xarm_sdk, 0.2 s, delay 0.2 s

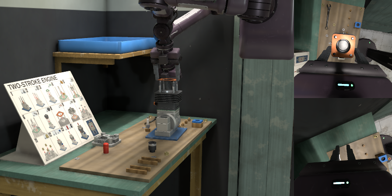R 515 -400 134, -9 -28 -96, -95 31 0, 22. L 444 -92 248, 2 -34 -94, -100 -5 0, 76. Base. Camera -92 1596 475, 34 -92 -17, -94 -35 0
right.set_servo_cartesian([515.3, -400.2, 134.5, 179.8, -17.2, -108.0])
right.set_gripper_position(170)
left.set_servo_cartesian([443.7, -92.4, 248.0, 179.9, -19.9, -87.0])
left.set_gripper_position(584)
base.move(0.0, 0.0, 0.0)

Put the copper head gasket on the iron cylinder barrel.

right.set_servo_cartesian([515.2, -400.1, 134.6, 179.8, -17.2, -108.0])
left.set_servo_cartesian([441.5, -92.1, 244.7, 180.1, -20.8, -86.6])
left.set_gripper_position(574)
base.move(0.2, 0.0, 0.0)
